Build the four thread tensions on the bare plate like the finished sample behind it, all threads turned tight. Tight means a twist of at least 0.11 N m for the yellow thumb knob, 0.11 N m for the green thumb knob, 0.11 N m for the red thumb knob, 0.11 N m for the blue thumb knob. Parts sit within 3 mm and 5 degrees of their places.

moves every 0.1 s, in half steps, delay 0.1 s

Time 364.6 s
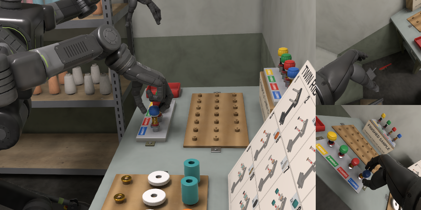C523 R493601498503600500597497523032t515523624i524570625m506570625r490540566l478539559e419553432 L484572640500600500401500488096t515512623i521394624m504394625r487393622l472396602e419559695

R500498500502472499500
hold
hold
Rm500499500
Rt500504500i500495500m500495500
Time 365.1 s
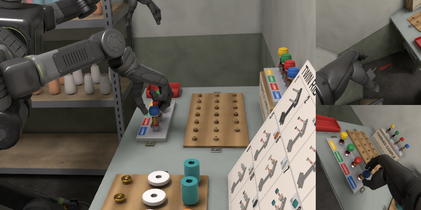C523 R493601498503600502591496540032t515523624i524570625m506570625r490540566l478539559e415556430 L484572640500600500401500488096t515512623i521394624m504394625r487393622l472396602e419559695

R499498498500502500500
Rt500504500i500495500m500495500
R498498501500508500500t500504500i500499500m500500499
R498500501500528500500t500504500
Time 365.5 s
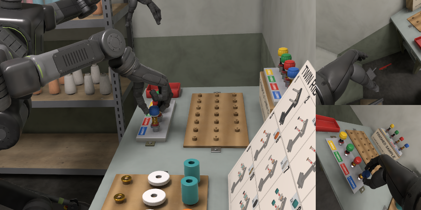C523 R493601498503600502592496540024t515527624i524566626m506566626r490540566l478539559e415556430 L484572640500600500401500488096t515512623i521394624m504394625r487393622l472396602e419559695

R496500501498554501500t500502500i499498500m500497499
R498498501498580501500t501507498i499494498m500492498r500500498l501500499
R499498502500598500500t502513496i498490497m500490497r500500497l501501497e579464527
R499498504500612500500t502516495i498488497m500490497
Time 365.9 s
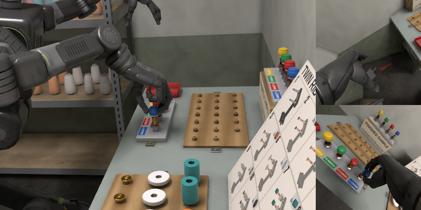C523 R493601498503600500600497502021t515529624i524566625m506565625r490540565l479539559e420553432 L484572640500600500401500488096t515512623i521394624m504394625r487393622l472396602e419559695

R499498504500622500500i498490497r500500497
R499496504500626500500r500500497l501500498e627438586
R501496502500626500500m499492497l500500498
R501498502498626501500t502516495r500500497l500500498e595438595
